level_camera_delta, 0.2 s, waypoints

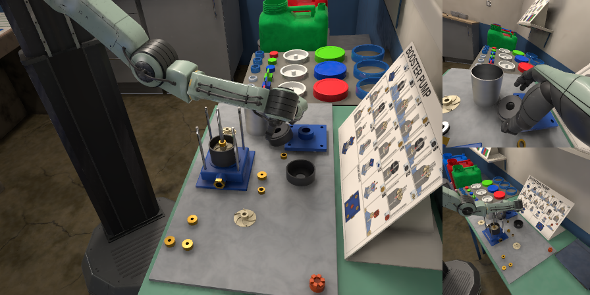R 95 660 941, -21 91 35, 61 -16 78, 96, tips 19 -2 148, 31 113 150, 8 113 150, -13 49 80. Base. Camera 1548, -8 61 79, 99 13 0

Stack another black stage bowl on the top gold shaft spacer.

R500500500500500500499t500500500i500500500m500500500r500500500 B500500500
